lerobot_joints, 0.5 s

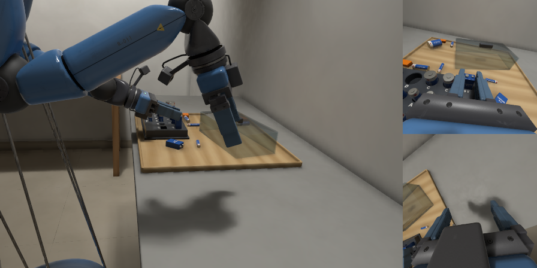R joints 1 -5 125 0 -96 18, 472 -221 938, 42 -1 -91, -29 -95 -12, 94. L joints -24 -31 107 -72 -24 -101, 423 157 859, 94 0 -34, 0 -100 0, 25. Torso joints 713. Base. Camera 272 -781 1121, 23 92 -32, 97 -22 7
{"right_j1.pos": 0.6, "right_j2.pos": -4.8, "right_j3.pos": 125.2, "right_j4.pos": -0.3, "right_j5.pos": -95.9, "right_j6.pos": 17.5, "right_grip.pos": 100, "left_j1.pos": -24.0, "left_j2.pos": -30.8, "left_j3.pos": 107.1, "left_j4.pos": -71.7, "left_j5.pos": -24.0, "left_j6.pos": -101.5, "left_grip.pos": 27, "t1.pos": 713.2, "forward.pos": 0.0, "left.pos": 0.0, "turn_left.pos": 0.0}

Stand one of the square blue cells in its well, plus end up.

{"right_j1.pos": 0.6, "right_j2.pos": -4.8, "right_j3.pos": 125.2, "right_j4.pos": -0.3, "right_j5.pos": -95.8, "right_j6.pos": 17.5, "right_grip.pos": 100, "left_j1.pos": -24.0, "left_j2.pos": -30.1, "left_j3.pos": 104.1, "left_j4.pos": -76.4, "left_j5.pos": -23.3, "left_j6.pos": -96.3, "left_grip.pos": 0, "t1.pos": 713.2, "forward.pos": 0.0, "left.pos": -0.2, "turn_left.pos": 0.0}
